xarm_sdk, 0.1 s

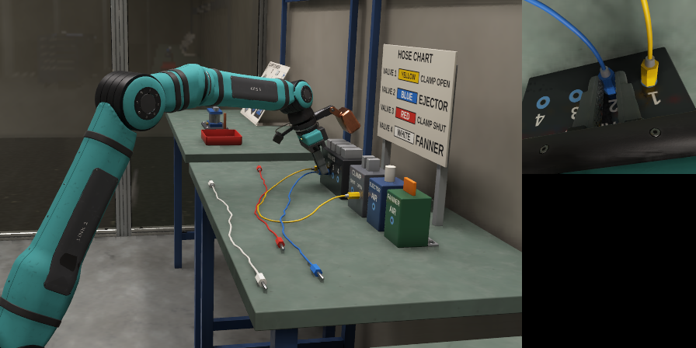R 639 727 59, 39 13 -91, -31 95 0, 16. Camera 681 -1098 463, -12 97 -23, 99 12 3
arm.set_servo_cartesian([638.6, 726.8, 59.2, 179.9, 24.1, -162.0])
arm.set_gripper_position(120)

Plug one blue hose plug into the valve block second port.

arm.set_servo_cartesian([638.8, 726.4, 59.1, 179.9, 24.6, -161.9])
arm.set_gripper_position(0)
